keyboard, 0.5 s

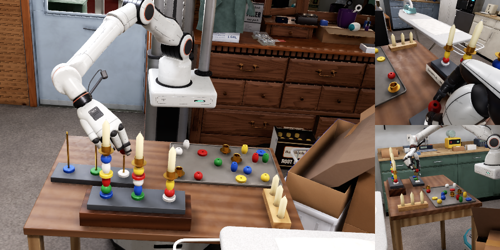R -156 741 1269, 36 90 25, 59 -1 -81, 11, tips 22 45 176, 22 90 178, 10 64 89, -15 61 80, -31 59 72. Camera 874, 4 45 89, 100 -8 0

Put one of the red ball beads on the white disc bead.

> d1 f11 w1 x11
